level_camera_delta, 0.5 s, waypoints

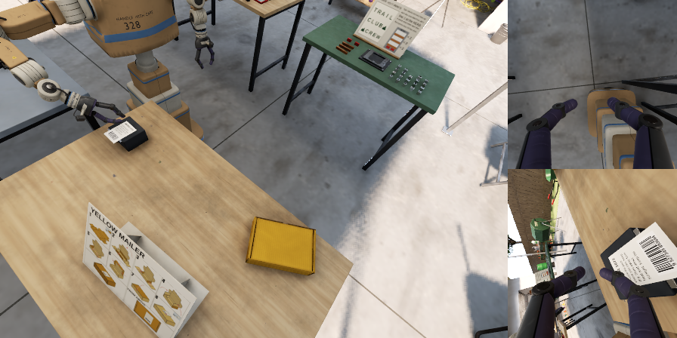R -466 798 708, 82 56 8, -56 83 -5, 21, tips 0 -19 146, 0 19 146. L -151 816 1187, 15 98 -14, -69 0 -72, 45, tips 0 31 146, 0 -31 147. Base. Camera 952, 12 84 53, 99 -15 0

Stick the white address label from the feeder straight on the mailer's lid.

R443518456501474495501t500500500i500501500 L500500500500500500499t500500500i500500499 B500499500
